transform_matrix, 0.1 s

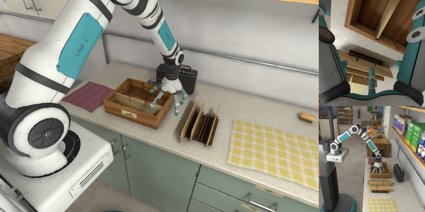R 617 -39 131, 1 1 -100, 94 -34 1, 158, tips 0 -119 127, 112 -37 129, 49 68 146, -35 48 147, -80 -26 147. Base. Camera -35 -370 717, 66 39 -64, 53 -85 2
matrix: 0.340 0.940 0.014 0.617 0.940 -0.340 0.010 -0.039 0.014 0.010 -1.000 0.131; gripper: 0.158; thumb: 0.000 -0.119 0.127; index: 0.112 -0.037 0.129; middle: 0.049 0.068 0.146; ring: -0.035 0.048 0.147; little: -0.080 -0.026 0.147
base: 0.000 0.000 0.000

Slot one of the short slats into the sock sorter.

matrix: 0.565 0.825 0.007 0.637 0.825 -0.565 0.002 -0.088 0.005 0.005 -1.000 0.129; middle: 0.050 0.068 0.147; little: -0.080 -0.026 0.146
